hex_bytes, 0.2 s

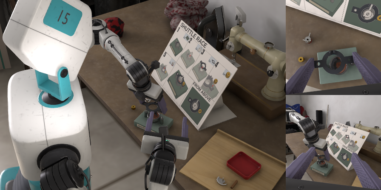R 78 883 958, 12 19 98, 99 10 -14, 92. L 41 1094 1268, 24 90 35, 83 0 -56, 96. Camera 1189, 0 63 77, 100 0 0

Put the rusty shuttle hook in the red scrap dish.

75179BA218986B876091C96766682C80080080053E
